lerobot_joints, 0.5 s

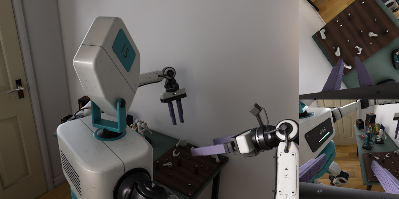R joints 67 58 -31 103 -37 96 -34, 335 -161 1072, -28 83 -48, 96 22 -18, 128. L joints 107 42 -97 64 -67 90 -79, 580 271 919, 5 -27 -96, -98 19 -11, 32. Torso joints 225. Camera -231 -671 1533, 52 77 -37, 83 -56 -1
{"right_j1.pos": 67.4, "right_j2.pos": 57.9, "right_j3.pos": -30.5, "right_j4.pos": 103.4, "right_j5.pos": -37.3, "right_j6.pos": 95.7, "right_j7.pos": -33.8, "right_grip.pos": 100, "left_j1.pos": 106.8, "left_j2.pos": 41.7, "left_j3.pos": -97.4, "left_j4.pos": 63.6, "left_j5.pos": -67.1, "left_j6.pos": 90.2, "left_j7.pos": -78.7, "left_grip.pos": 25, "t1.pos": 225.1}

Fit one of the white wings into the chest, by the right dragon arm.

{"right_j1.pos": 67.3, "right_j2.pos": 58.0, "right_j3.pos": -30.5, "right_j4.pos": 103.5, "right_j5.pos": -37.3, "right_j6.pos": 95.7, "right_j7.pos": -33.8, "right_grip.pos": 100, "left_j1.pos": 106.5, "left_j2.pos": 19.0, "left_j3.pos": -101.9, "left_j4.pos": 55.3, "left_j5.pos": -79.7, "left_j6.pos": 85.6, "left_j7.pos": -73.5, "left_grip.pos": 25, "t1.pos": 225.1}
